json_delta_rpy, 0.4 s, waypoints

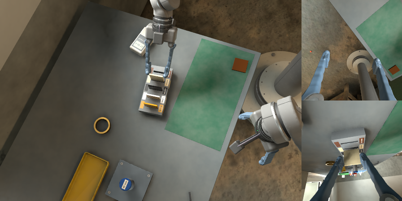R 700 -75 77, 38 59 -71, -84 54 -1, 48. L 504 260 155, 0 0 -100, 0 -100 0, 124. Camera 724 305 962, 4 -31 -95, -94 31 -14

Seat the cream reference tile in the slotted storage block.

{"right": {"position": {"x": -1.0, "y": 0.9, "z": -7.0}, "rotation": {"roll": -0.7, "pitch": 0.5, "yaw": 0.0}, "grip": 0.34}, "left": {"position": {"x": 0.0, "y": 0.1, "z": 0.0}}}
